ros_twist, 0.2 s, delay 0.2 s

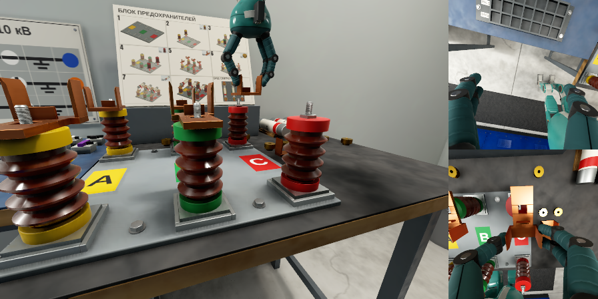R 542 -293 180, 2 -2 -100, -17 -99 2, 45, tips 0 -31 145, 12 32 146, -12 32 146. L 478 405 298, -1 0 -100, 0 -100 0, 126, tips 0 75 145, 12 -74 147, -12 -74 147. Base. Camera 180 -43 145, 85 -44 -30, -46 -89 0

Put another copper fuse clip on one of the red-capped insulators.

right_twist: {linear: {x: 0.002, y: 0.002, z: -0.070}, angular: {x: 0.00, y: 0.00, z: 0.00}}
right_gripper: {position: 0.031}
right_thumb: {thumb_x: 0.000, thumb_y: 0.000, thumb_z: 0.000}
right_index: {index_x: 0.000, index_y: 0.000, index_z: 0.000}
right_middle: {middle_x: 0.000, middle_y: 0.000, middle_z: 0.000}
left_twist: {linear: {x: 0.000, y: 0.000, z: 0.000}, angular: {x: 0.00, y: 0.00, z: 0.00}}
left_gripper: {position: 0.126}
left_thumb: {thumb_x: 0.000, thumb_y: 0.000, thumb_z: 0.000}
left_index: {index_x: 0.000, index_y: 0.000, index_z: 0.000}
left_middle: {middle_x: 0.000, middle_y: 0.000, middle_z: 0.000}
cmd_vel: {linear: {x: 0.000, y: 0.000}, angular: {z: 0.00}}
